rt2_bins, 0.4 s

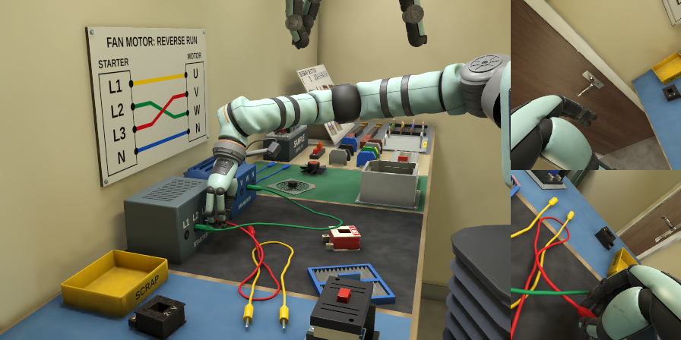R 605 -144 55, 2 0 -100, 43 90 1, 7, tips 13 29 104, 21 47 105, 5 50 104. L 468 311 392, 0 0 -100, -100 0 0, 80, tips 13 6 105, 18 -86 105, 3 -86 105. Base. Camera 558 702 391, -2 -96 -27, -100 2 -1

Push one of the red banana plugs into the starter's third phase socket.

0 129 127 127 128 128 128 255 129 137 123 127 124 126 128 124 126 128 128 128 128 128 128 3 128 128 128 128 128 128 128 128 128 128 128 128
